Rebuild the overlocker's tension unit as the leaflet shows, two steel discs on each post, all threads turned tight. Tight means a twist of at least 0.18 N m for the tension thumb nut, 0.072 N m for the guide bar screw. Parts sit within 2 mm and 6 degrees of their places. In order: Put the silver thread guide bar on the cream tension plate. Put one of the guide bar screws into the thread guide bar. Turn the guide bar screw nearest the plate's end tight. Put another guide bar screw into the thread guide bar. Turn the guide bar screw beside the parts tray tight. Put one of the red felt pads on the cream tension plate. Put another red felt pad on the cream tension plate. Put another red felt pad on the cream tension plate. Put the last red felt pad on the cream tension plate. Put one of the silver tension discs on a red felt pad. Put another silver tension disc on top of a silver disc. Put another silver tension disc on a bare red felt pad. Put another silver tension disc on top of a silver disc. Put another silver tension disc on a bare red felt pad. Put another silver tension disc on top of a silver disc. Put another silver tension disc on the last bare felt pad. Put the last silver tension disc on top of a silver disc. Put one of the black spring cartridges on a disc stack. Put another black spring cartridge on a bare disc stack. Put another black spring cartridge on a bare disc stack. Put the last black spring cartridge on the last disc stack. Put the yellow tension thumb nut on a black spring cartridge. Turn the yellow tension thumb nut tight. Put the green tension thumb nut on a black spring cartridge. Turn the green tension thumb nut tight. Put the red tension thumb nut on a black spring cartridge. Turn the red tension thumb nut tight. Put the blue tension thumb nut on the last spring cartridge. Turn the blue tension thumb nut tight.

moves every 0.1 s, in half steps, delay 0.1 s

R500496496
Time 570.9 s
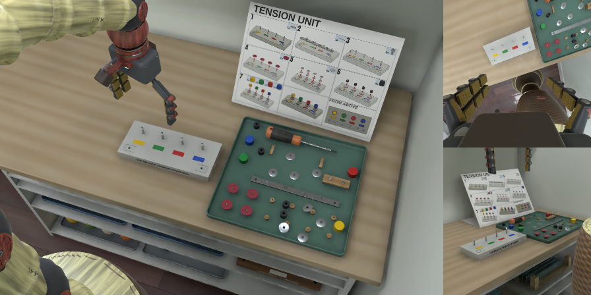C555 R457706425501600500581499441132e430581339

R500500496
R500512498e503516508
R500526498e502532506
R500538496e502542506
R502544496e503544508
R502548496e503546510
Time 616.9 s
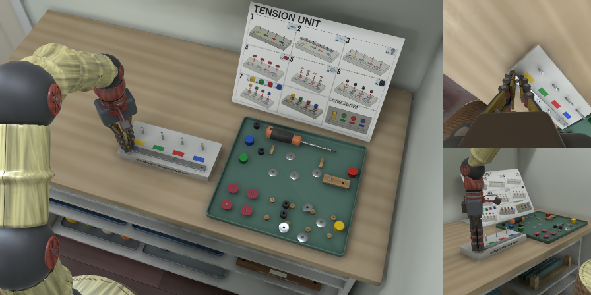C555 R431770448500600499592500540007e425632368

R508496499502608500500
R508496497500608500500
R506496496500608500500
R506496496500608500500
R506496494500608498500
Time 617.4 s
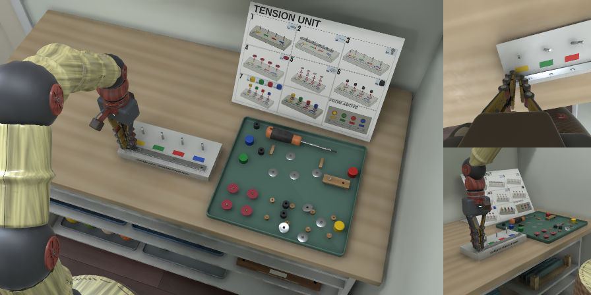C555 R433770447500600500582500442007e426632368

R503496492500610498500
R503496492500610500500
R501496492500608500500
R501496492500600498507
R500496494500562498500
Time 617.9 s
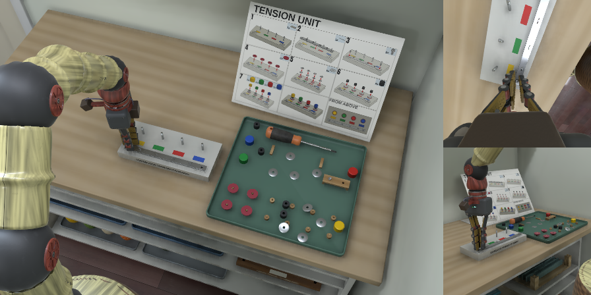C555 R433770446500600500492500400007e426631367

hold
R502496496500502500500
hold
hold
R500498498
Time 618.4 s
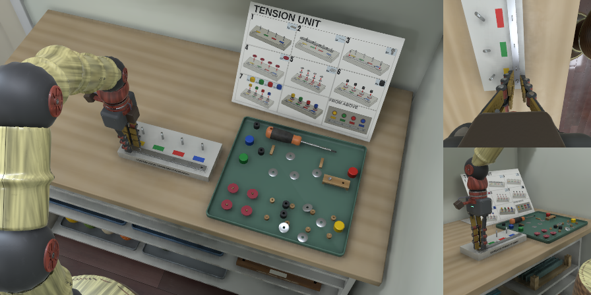C555 R433770446500600500465500406015e426631367

hold
hold
R500498500500454500500
R500496502502408500500
R500498504502392502500
R500496504500392500500
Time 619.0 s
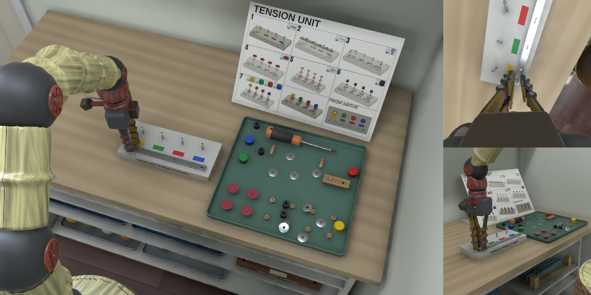C555 R433770446500600500509500400015e426631367

R498496504500390500500
R496496504500390500500
R496496500502392500500
R496498500502392500500
R494496498500390500500
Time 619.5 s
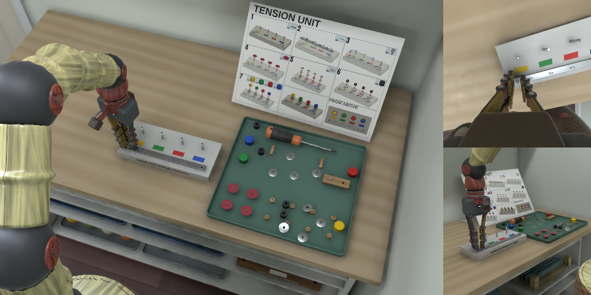C555 R433770448500600500585500447015e426631368

R494496498500390500500
R494498498500392500500
R496498496500392500500
R496496494500390500500
R495496492502390502500
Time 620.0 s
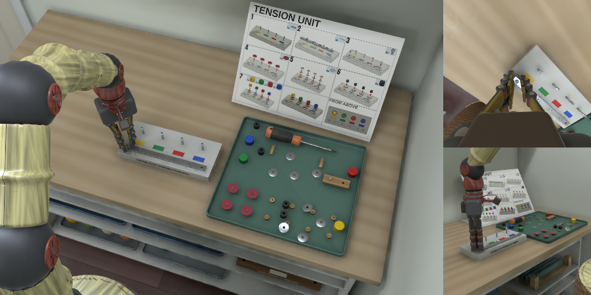C555 R431770448500600500584500555015e425632368

R495496492502392502500
R499496492500392500500
R499496492500390500500
R499496492502390500500
R501496492502392500500
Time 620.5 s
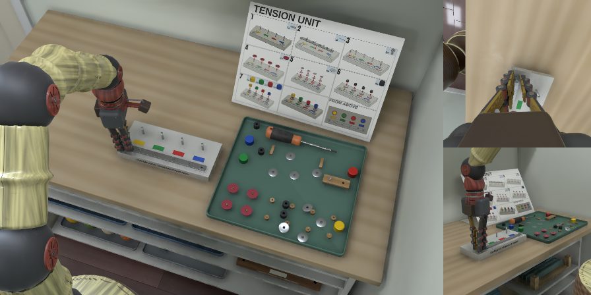C555 R430770446500600499495501600015e425631367

R501496492500392500500
R503498492500392500500
R504498494502398500492
R504496494502438500500
R502496496500490500500
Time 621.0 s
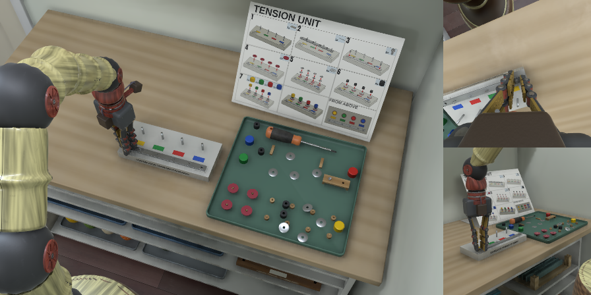C555 R431770445500600500415500553015e425631366

R498498500500546500500
R496498502500588500500
R496496502500606500500
R496496504500608500500
R498496504500608500500
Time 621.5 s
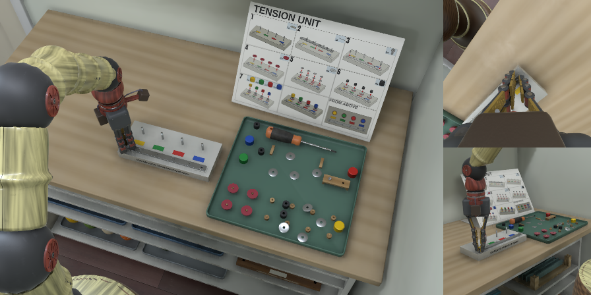C555 R430770446501600500463501593008e425631366

R500496504500608502497
R500496506502608502500
R502496504500608500500
R502496504500608500500
R504496504500608500500
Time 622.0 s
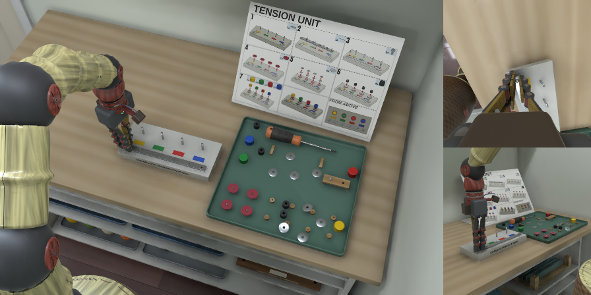C555 R431770447500600499560501580007e425632368

R506496502502610500500
R506496502502610500500
R506496500500608500500
R506496498500608500500
R506496498500608500500
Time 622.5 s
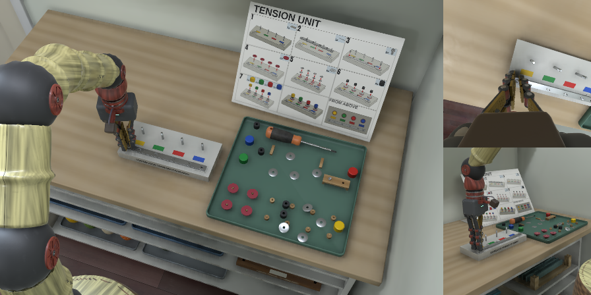C555 R432770448500600500599500490007e426632368

R506496496500608500500
R506496494500608500500
R504496494500608500500
R503496492500610500500
R501496492500610500500
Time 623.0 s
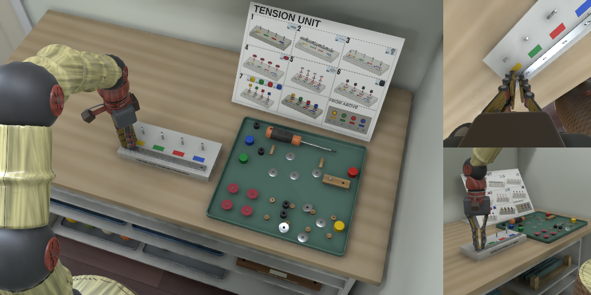C555 R433770447500600500543500410007e426632368

R499496492500608500500
R499496492500600500507
R500496494500562500500
R500496496500522500500
hold
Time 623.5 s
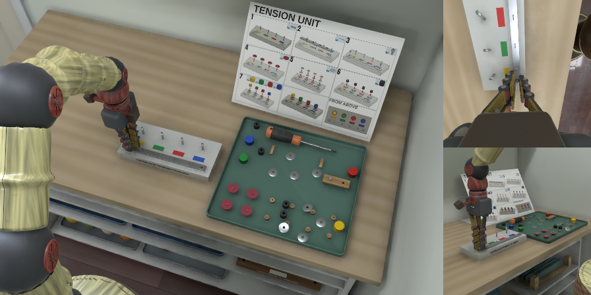C555 R433770446500600500466500406008e426631367

hold
R500498498
hold
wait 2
R502498500500454500500
R502498502500408500500
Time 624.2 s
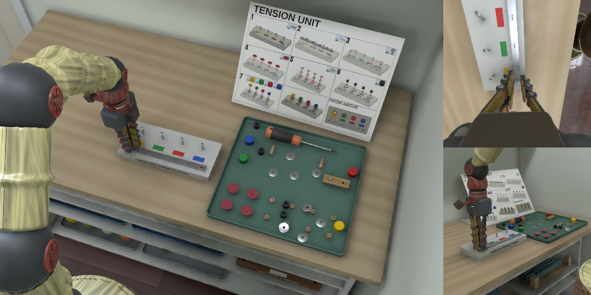C555 R433770446500600500466500406015e426631367

R502498504502392500500
R500498504502390500500
R498498502502390500500
R498498502500392500500
R496498502500392500500
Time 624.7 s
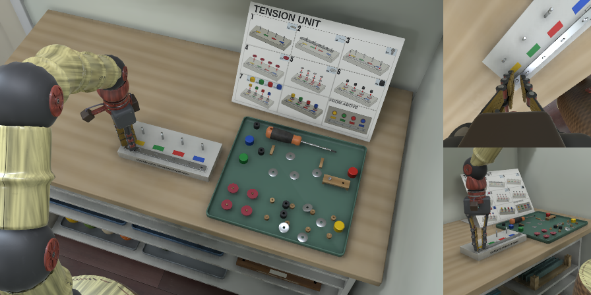C555 R433770447500600500557500418015e426631367

R494498502502390500500
R494498500502390500500
R494498496500392500500
R494498496500392500500
R494498496500390502500
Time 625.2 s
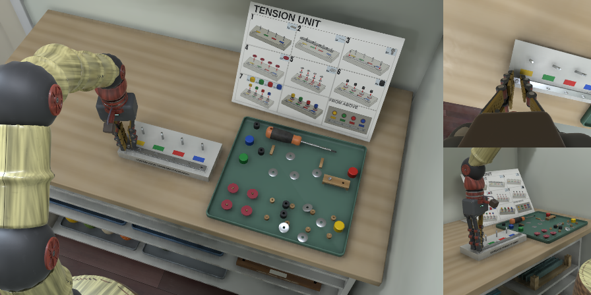C555 R432770448500600500600500506015e426632368

R496498496500390502500
R496498494502392500500
R496498494502392500500
R497498490500390500500
R499498490500390500500
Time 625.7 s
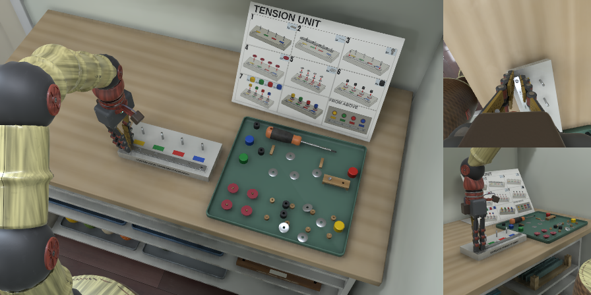C555 R430770447500600500546500589015e425632368

R501498490502392502500
R501498492502392502500
R503498492500390500500
R504498494500390500500
R504498494502400500492
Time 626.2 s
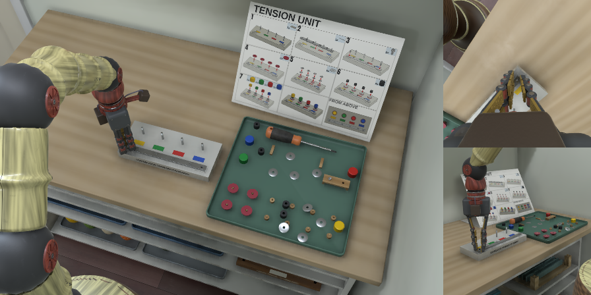C555 R430770445500600500447500585015e425631366

R504498496502440500500
R502498496500488500500
R498498500500544500500
R496498502500588500500
R496496502500606500500
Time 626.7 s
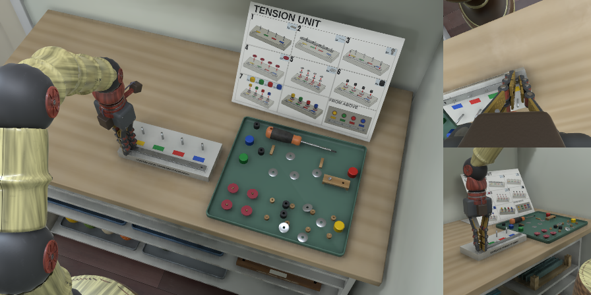C555 R431770445500600500422501563008e425631366

R498496504500610500500
R498498504500610500497
R500498504500608500500
R502498504500608500500
R502498504502608500500
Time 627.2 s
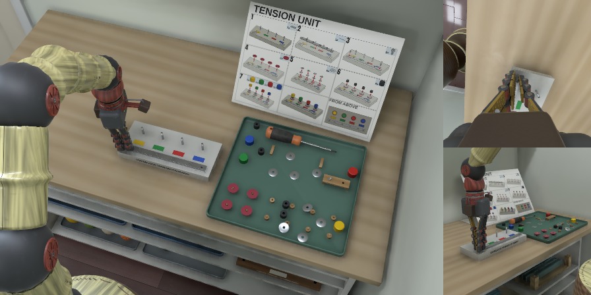C555 R430770446500600499513501599008e425631367

R504498504502608500500
R506498502500610500500
R506498502500610500500
R506498500500608500500
R508498497500608500500
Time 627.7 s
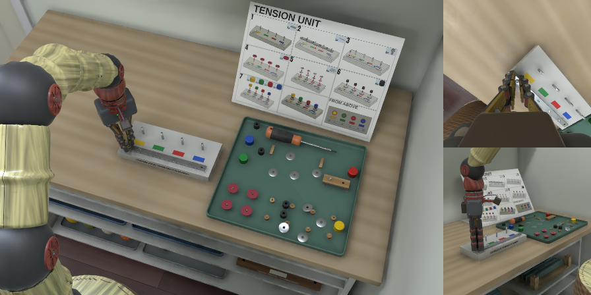C555 R431770448500600499592500540008e425632368

R508498497500608500500
R506498496500608500500
R506498494500608500500
R506498494500610500500
R503498492500610500500
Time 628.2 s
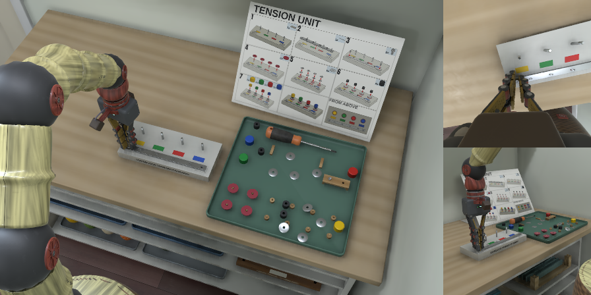C555 R433770448500600500582500442007e426632368

R503498492500608500500
R501498490500608500500
R499498490500610500500
R499498492500602500507
R500498494498562500500
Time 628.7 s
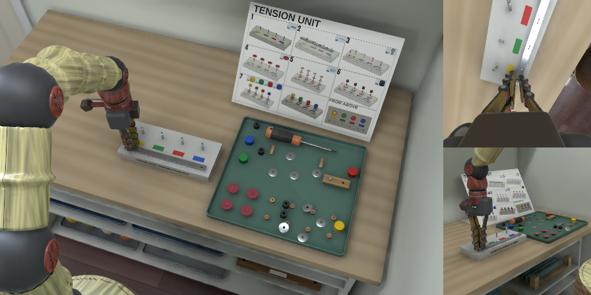C555 R433770446500600500492500400008e426631367

hold
R500498496500504500500
hold
hold
hold
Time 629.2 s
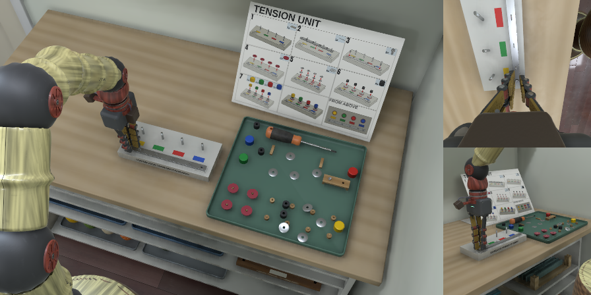C555 R433770445500600500465500406014e426631366

hold
hold
R502476498
R506454498500498500500
R529446492500496500500
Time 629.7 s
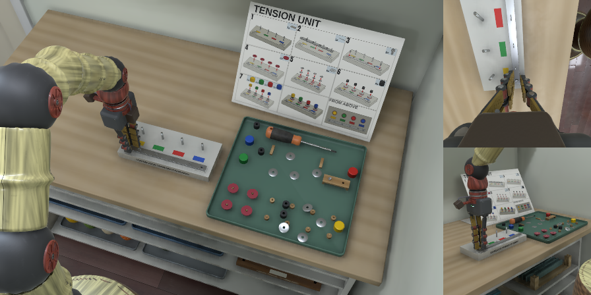C555 R433769445500600500465500406015e426630366

R557456486500494500503
R585474482500492500500
R601490479500490500500
R607496478500490500500
R609496478500490498500
